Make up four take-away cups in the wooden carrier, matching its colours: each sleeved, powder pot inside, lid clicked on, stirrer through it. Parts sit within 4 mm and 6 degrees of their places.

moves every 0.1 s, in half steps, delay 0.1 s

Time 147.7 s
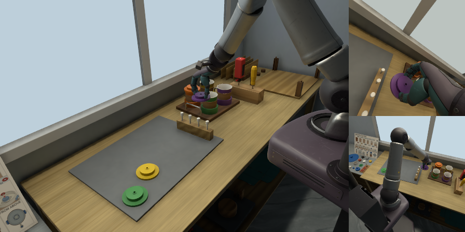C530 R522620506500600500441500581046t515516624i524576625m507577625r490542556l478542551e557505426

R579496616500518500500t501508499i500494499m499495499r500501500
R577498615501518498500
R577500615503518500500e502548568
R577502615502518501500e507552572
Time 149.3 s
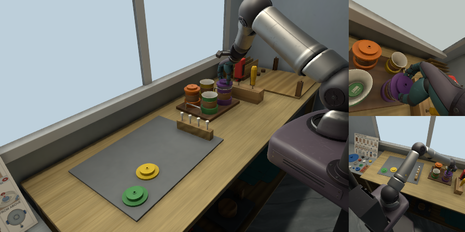C530 R556628558500600500466500594047t515514624i524576625m506577625r490543556l478542551e559532457

R501520496
R501524498
R501526498
R503526500
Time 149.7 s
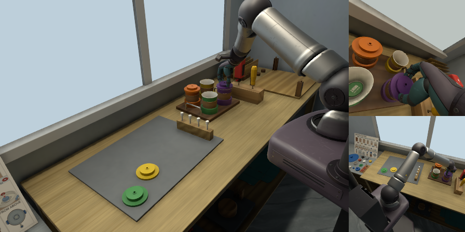C530 R556631558500600502466499594049t515513624i524577626m506578625r490543556l478542551e559533457

R502526497
R502528497
hold
hold
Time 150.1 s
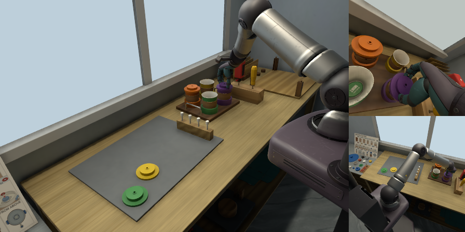C530 R556632558500600502466498594049t515512624i524576625m506577625r490543556l478542551e559535458

R502524497
R502512497
R502496497
R502478497
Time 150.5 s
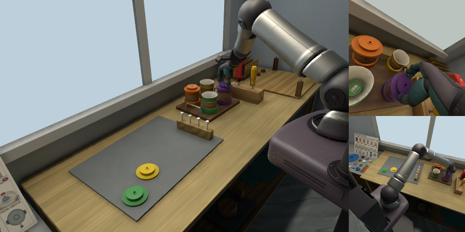C530 R556632558500600501466499594049t515512624i524576625m506577625r490543556l478542551e558535458

R502462497
R501462498
hold
R501492498
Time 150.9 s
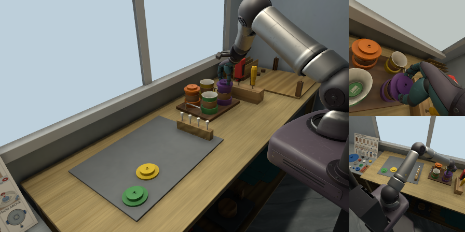C530 R556628558500600502466498594049t515513624i524577626m506577625r490543556l478542551e558532456

hold
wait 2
R501512498
R500522497
R500528497
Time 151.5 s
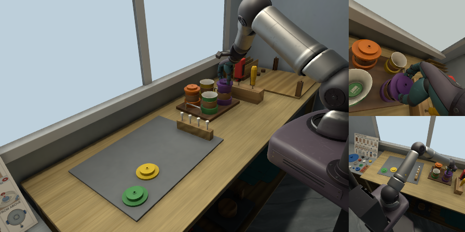C530 R556628558500600502466498594049t515513624i524577626m506577625r490543556l478542551e558532456

R501524498
R501514498e508506509
hold
hold
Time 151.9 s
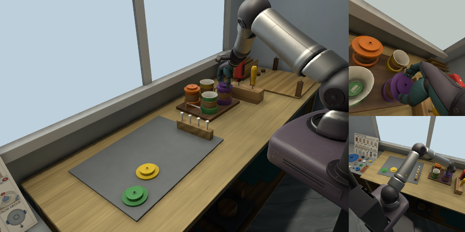C530 R556632558500600502466499594049t515513624i524577626m506577625r490543556l478542551e558534458

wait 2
R501502498t500506500i500497500m500497500
Rt501500500i500499500m500499500
Rt500498500i500502500m500502500
Rt500496500i500504500m500504500
Rt500490500i500513500m500512500r500499502l500499501
R501496498t500488500i500516499m500513500r500500504l500499503
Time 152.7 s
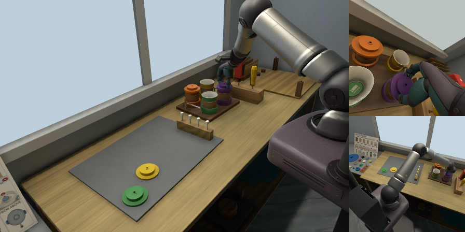C530 R555632558500600502466498594053t515511624i524578626m506580625r490543556l478542551e559534458

R498476493500498500500t500489500i500515499m500509500r500499504
R491454483500496500500t500496500i500504500r500497504l501499505
R470446454500492500500t500503500i500498500m501500500r500498504
R448452421500486500500i500495500r500498504l500500503
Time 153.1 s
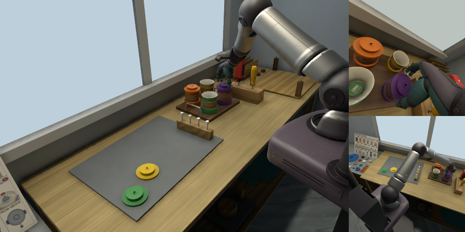C530 R555630557501600502465499594080t515499624i524595625m506591625r490541561l478540555e559532456

R431466397500480500500i500497500m500499500r500500502l500500502
R423476388499478502500r500500502
R423486385499478502500t500501500r500500502e499438438
R423490385497478500500r500500502l501500501e502444440
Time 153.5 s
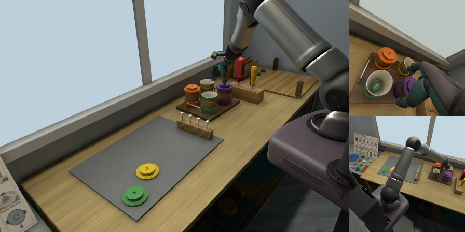C530 R545623542500600502456498590073t515503624i524590625m506591625r490540564l478540558e557520446

R424492383498478499500e502450443
R424494383498478499500e499456443
R423496385500478500500l500499501e499462446
R423498385499476502500e503468448
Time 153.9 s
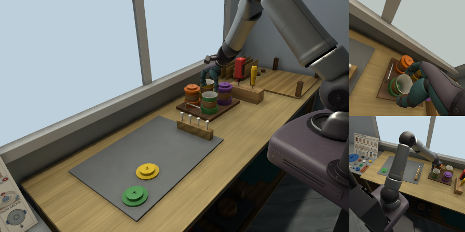C530 R531621522500600502445499583072t515503624i524590625m506591625r490540566l479540559e557511435

R424500383499476502500e503472451
R426498385498478499500e502474453
R424498383498478499500e499476456
R423498385498478499500e498480458
